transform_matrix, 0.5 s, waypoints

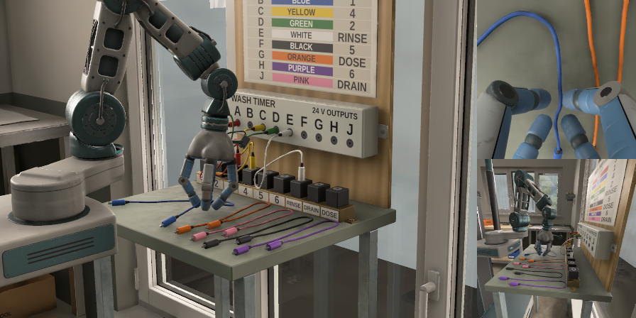R 415 -49 32, -17 0 -98, -68 -72 12, 24, tips 0 -22 157, 21 0 157, 0 21 157, -21 0 157. Base. Camera -643 -1367 523, 64 73 -23, 75 -66 -2
matrix: 0.712 -0.680 -0.173 0.415 -0.691 -0.723 0.001 -0.049 -0.126 0.119 -0.985 0.032; gripper: 0.024; thumb: 0.000 -0.022 0.157; index: 0.021 0.000 0.157; middle: 0.000 0.021 0.157; ring: -0.021 0.000 0.157
base: 0.000 0.000 0.000

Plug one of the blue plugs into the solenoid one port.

matrix: 0.712 -0.680 -0.173 0.415 -0.691 -0.723 0.001 -0.049 -0.126 0.119 -0.985 0.033; gripper: 0.028; thumb: 0.000 -0.023 0.157; index: 0.023 0.000 0.157; middle: 0.000 0.023 0.158; ring: -0.023 0.000 0.158
